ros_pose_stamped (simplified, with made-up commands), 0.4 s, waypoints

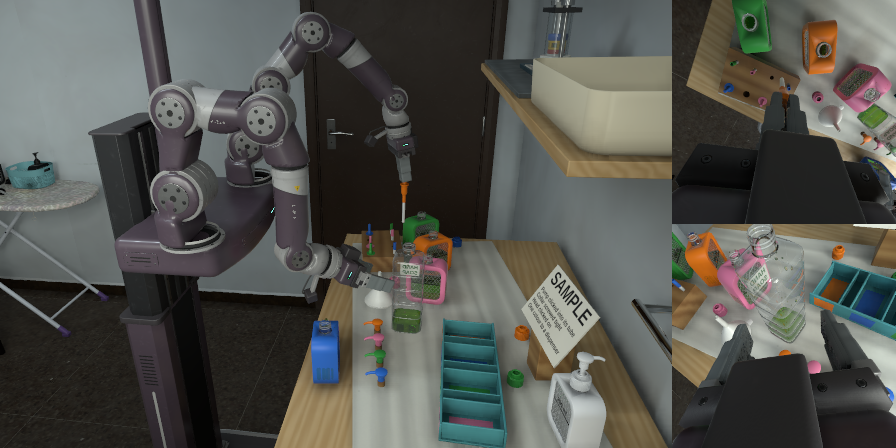R 424 -68 179, 69 52 -50, 60 -80 0, 80. L 468 323 288, 16 7 -99, 37 -93 -1, 6. Base. Camera 518 -1069 742, -16 90 -40, 99 17 -3
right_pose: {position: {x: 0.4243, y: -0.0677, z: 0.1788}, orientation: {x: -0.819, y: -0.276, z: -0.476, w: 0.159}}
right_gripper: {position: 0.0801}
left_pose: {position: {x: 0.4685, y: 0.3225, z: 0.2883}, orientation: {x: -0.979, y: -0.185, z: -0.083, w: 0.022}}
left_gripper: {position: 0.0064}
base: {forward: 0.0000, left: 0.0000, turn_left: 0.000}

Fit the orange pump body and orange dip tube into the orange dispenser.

right_pose: {position: {x: 0.4253, y: -0.0679, z: 0.1782}, orientation: {x: -0.820, y: -0.276, z: -0.476, w: 0.159}}
left_pose: {position: {x: 0.5411, y: 0.2902, z: 0.3196}, orientation: {x: -0.992, y: -0.092, z: -0.086, w: 0.010}}
left_gripper: {position: 0.0000}
